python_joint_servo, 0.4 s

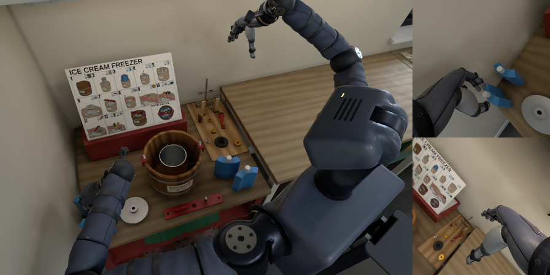R joints 106 43 -68 91 -105 97 -136, 584 -223 533, 0 0 -100, 100 0 0, 96, tips 15 -12 123, 21 106 124, 4 106 125, -13 107 122, -28 104 102. L joints 73 70 -83 112 44 -94 95, 495 421 214, -9 8 -99, -60 -80 -1, 32, tips 15 -23 124, 24 -71 125, 6 -70 125, -10 -40 66, -21 -39 60. Torso joints 724. Base. Camera 11 409 1063, 47 -41 -78, -60 -80 6
right.servo_j([1.847, 0.755, -1.188, 1.588, -1.836, 1.694, -2.376])
right.gripper.move(0.096)
right.move_thumb(0.015, -0.012, 0.123)
right.move_index(0.021, 0.106, 0.124)
right.move_middle(0.004, 0.106, 0.125)
right.move_ring(-0.013, 0.107, 0.122)
right.move_little(-0.028, 0.104, 0.102)
left.servo_j([1.270, 1.213, -1.453, 1.962, 0.770, -1.640, 1.654])
left.gripper.move(0.032)
left.move_thumb(0.015, -0.023, 0.124)
left.move_index(0.024, -0.071, 0.125)
left.move_middle(0.006, -0.070, 0.125)
left.move_ring(-0.010, -0.040, 0.066)
left.move_little(-0.021, -0.039, 0.060)
torso.move(0.724)
base.move(0.000, 0.000, 0.000)

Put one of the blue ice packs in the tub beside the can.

right.servo_j([1.846, 0.756, -1.188, 1.589, -1.836, 1.693, -2.377])
left.servo_j([1.261, 1.230, -1.493, 1.854, 0.775, -1.650, 1.728])
left.gripper.move(0.033)
left.move_thumb(0.015, -0.023, 0.125)
left.move_middle(0.006, -0.071, 0.126)
left.move_ring(-0.010, -0.040, 0.065)
